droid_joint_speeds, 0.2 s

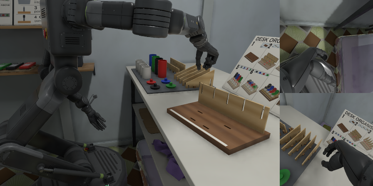R joints 79 77 -80 104 67 -46 50, 524 -375 895, 9 24 -97, 98 -17 5, 20, tips 15 30 124, 24 64 126, 6 64 125, -10 40 66, -22 39 59. L joints -20 3 5 65 59 -22 48, 218 192 410, 46 -74 -48, -18 -61 77, 96, tips 15 12 123, 21 -106 124, 4 -106 125, -13 -107 122, -28 -104 102. Torso joints 248. Base. Camera -178 -988 1091, 48 81 -34, 86 -51 -1

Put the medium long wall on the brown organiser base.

[-0.01, -0.76, 0.08, -0.07, -0.66, -0.49, 0.85, 0.80, 0.000, 0.000, 0.000, 0.000, 0.000, 0.000, 0.000, 0.000, 0.000, 0.000, 0.000, 0.000, 0.000, 0.000, 0.000, 0.00, 0.00, 0.00, 0.00, 0.00, 0.00, 0.00, 0.00, 0.000, 0.000, 0.000, 0.000, 0.000, 0.000, 0.000, 0.000, 0.000, 0.000, 0.000, 0.000, 0.000, 0.000, 0.000, 0.000, 0.000, 0.000, 0.00]
